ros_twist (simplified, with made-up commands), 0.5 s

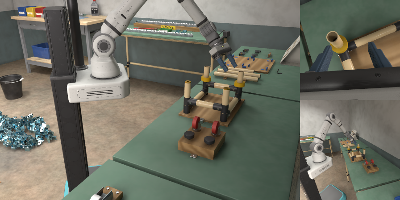R 674 -140 193, 37 -54 -76, -86 -52 -5, 70. Base. Camera 26 -1390 614, 17 90 -40, 98 -19 -2

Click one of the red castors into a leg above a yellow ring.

twist: {linear: {x: -0.100, y: -0.186, z: 0.034}, angular: {x: 0.35, y: -0.12, z: -0.46}}
gripper: {position: 0.066}
cmd_vel: {linear: {x: 0.000, y: 0.000}, angular: {z: 0.000}}
